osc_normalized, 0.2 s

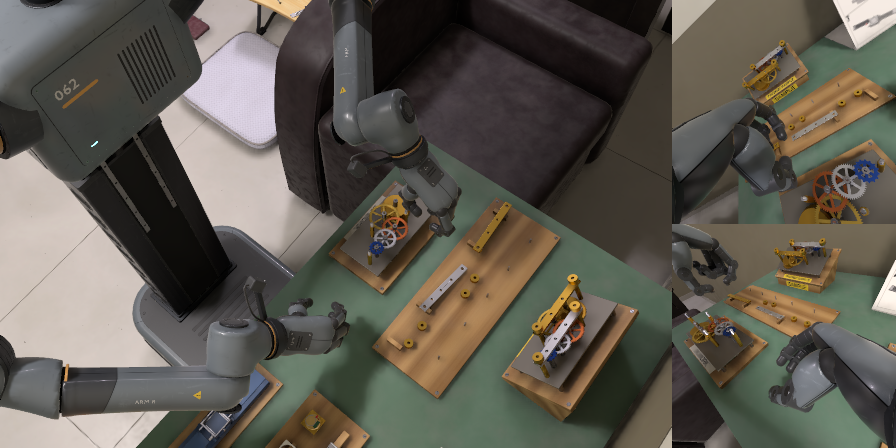R 440 20 63, -39 55 -74, 90 41 -16, 30, tips 17 23 123, 26 70 125, 6 70 125, -15 71 121. L 493 248 117, -1 -6 -100, -100 -6 1, 11, tips 17 -27 108, 26 -66 108, 6 -44 75, -13 -40 67. Base. Camera 793 -230 1158, -35 32 -88, 75 66 -7

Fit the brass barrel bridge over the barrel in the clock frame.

[0.000, 0.000, 0.000, 0.000, 0.000, 0.000, 0.37, 0.000, 0.000, 0.000, 0.000, 0.000, 0.000, 0.000, 0.000, 0.000, 0.000, 0.000, 0.000, 0.146, 0.223, -0.059, 0.021, -0.005, 0.083, 0.74, 0.000, 0.000, 0.000, 0.000, 0.000, 0.000, 0.000, 0.000, 0.000, 0.000, 0.000, 0.000, 0.000, 0.000, 0.000]
